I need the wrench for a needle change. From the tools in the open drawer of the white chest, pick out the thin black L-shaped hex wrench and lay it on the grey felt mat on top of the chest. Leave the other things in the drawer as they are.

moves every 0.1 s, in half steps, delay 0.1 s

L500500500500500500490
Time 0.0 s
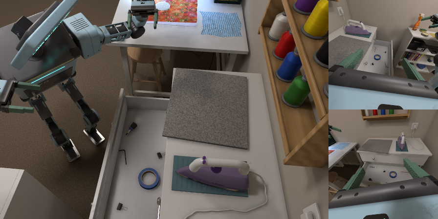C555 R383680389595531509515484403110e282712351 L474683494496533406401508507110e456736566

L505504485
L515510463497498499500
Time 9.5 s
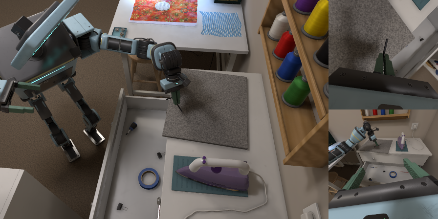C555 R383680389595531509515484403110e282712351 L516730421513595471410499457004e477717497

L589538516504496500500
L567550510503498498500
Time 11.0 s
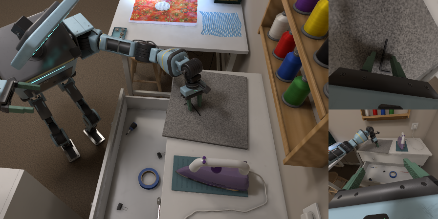C555 R383680390595531509515484403110e282712351 L536745424513596474411500454049e476715490

L493456504
L486434508
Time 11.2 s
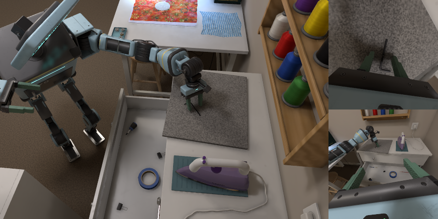C555 R383680389595531509515484403110e282712351 L536743424513596474411500454050e476714490

L474420516
L464418522
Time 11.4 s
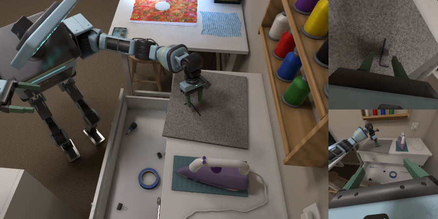C555 R383680389595531509515484403110e282712351 L534735425513596474411500454050e476711490

L459432525
L462454523
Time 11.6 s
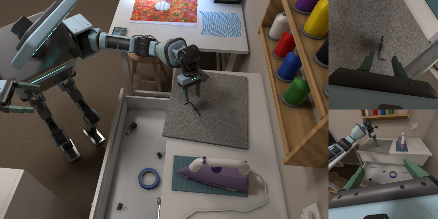C555 R383680389595531509515484403110e282712351 L531726427514596474411500454050e476708493

L478478514
L493494504
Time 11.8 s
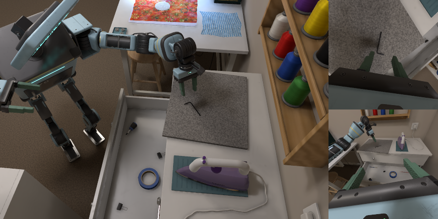C555 R383680390595531509515484403110e282712351 L526721430514596474411500454050e477707496

hold
hold
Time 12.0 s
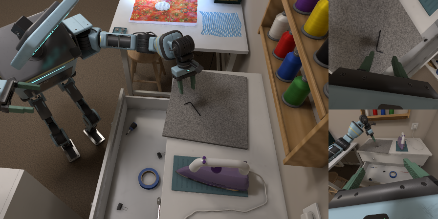C555 R383680389595531509515484403110e282712351 L525720430514596474411500454050e477707497

hold
hold
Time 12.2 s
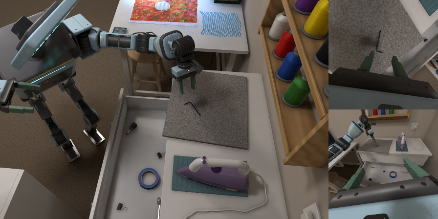C555 R383680389595531509515484403110e282712351 L526720431513596474411500454050e477707497

L500500500
hold
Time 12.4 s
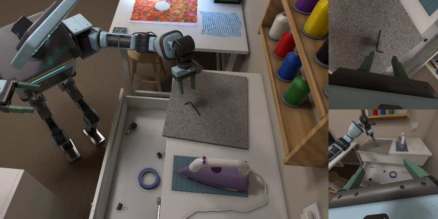C555 R383680389595531509515484403110e282712351 L525720430513596474411500454050e477707497

hold
hold
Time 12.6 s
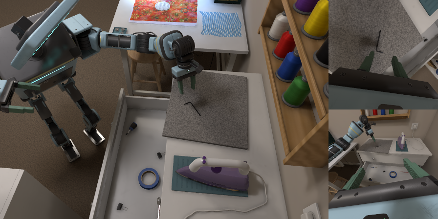C555 R383680389595531509515484403110e282712351 L525720430513596474411500454050e477707497

hold
hold
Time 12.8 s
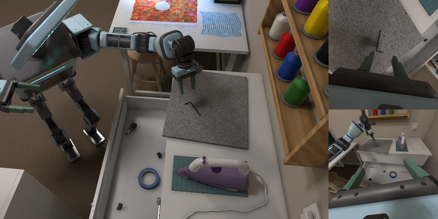C555 R383680389595531509515484403110e282712351 L525720430513596474411500454050e477707497

done
